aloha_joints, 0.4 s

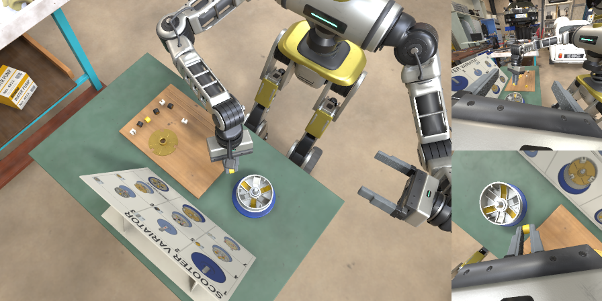R joints 77 21 -79 89 -107 80 18, 498 -11 98, 18 21 -96, 75 -66 0, 14. L joints 29 44 13 90 -49 101 -70, 402 283 307, 1 -100 -7, -96 1 -30, 110. Torso joints 411. Base. Camera 794 141 1002, -34 -20 -92, -56 83 3
[0.508, 0.765, 0.221, 1.572, -0.854, 1.766, -1.218, 1.00, 1.344, 0.367, -1.386, 1.559, -1.867, 1.401, 0.318, 0.12, 0.411, 0.000, 0.000, 0.000]

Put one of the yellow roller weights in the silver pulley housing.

[0.508, 0.765, 0.221, 1.572, -0.853, 1.766, -1.218, 1.00, 1.352, 0.141, -1.408, 1.387, -2.014, 1.376, 0.664, 0.11, 0.411, 0.000, 0.000, 0.000]
